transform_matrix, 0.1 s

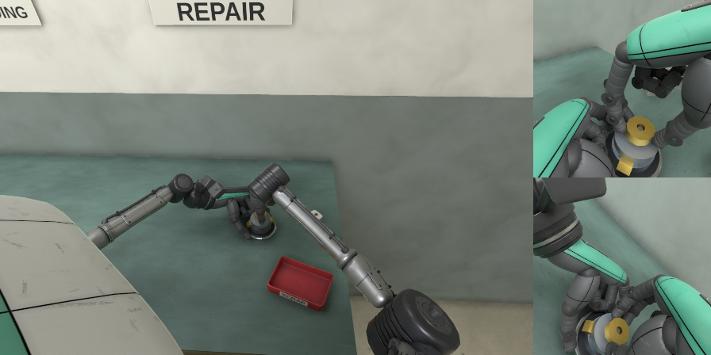R 611 -92 63, 0 0 -100, 99 17 0, 26, tips 14 26 125, 24 67 126, 6 67 126, -10 40 66, -21 39 59. L 616 -82 14, -37 -60 -71, -85 52 0, 47, tips 14 -6 124, 15 -91 126, 6 -45 63, -10 -43 56, -22 -42 51. Base. Camera 41 -168 687, 75 8 -66, 8 -100 -2
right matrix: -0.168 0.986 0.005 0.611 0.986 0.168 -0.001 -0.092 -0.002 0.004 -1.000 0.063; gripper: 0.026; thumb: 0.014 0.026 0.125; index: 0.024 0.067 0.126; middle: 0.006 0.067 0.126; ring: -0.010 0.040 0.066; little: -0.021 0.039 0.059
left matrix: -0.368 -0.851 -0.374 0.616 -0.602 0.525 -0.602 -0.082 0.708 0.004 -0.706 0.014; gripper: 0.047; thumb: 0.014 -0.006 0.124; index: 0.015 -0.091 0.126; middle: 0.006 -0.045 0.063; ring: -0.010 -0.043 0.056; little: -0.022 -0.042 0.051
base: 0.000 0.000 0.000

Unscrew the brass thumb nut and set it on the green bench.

right matrix: -0.472 0.881 -0.002 0.611 0.881 0.472 -0.010 -0.093 -0.008 -0.006 -1.000 0.062; gripper: 0.009; thumb: 0.016 0.039 0.121; index: 0.023 0.062 0.124; middle: 0.006 0.062 0.123; ring: -0.010 0.040 0.063; little: -0.020 0.039 0.056
left matrix: -0.369 -0.852 -0.372 0.616 -0.602 0.524 -0.602 -0.082 0.708 0.002 -0.706 0.014; gripper: 0.033; thumb: 0.016 -0.034 0.121; index: 0.016 -0.064 0.124; middle: 0.006 -0.044 0.063; ring: -0.011 -0.042 0.056; little: -0.021 -0.042 0.050
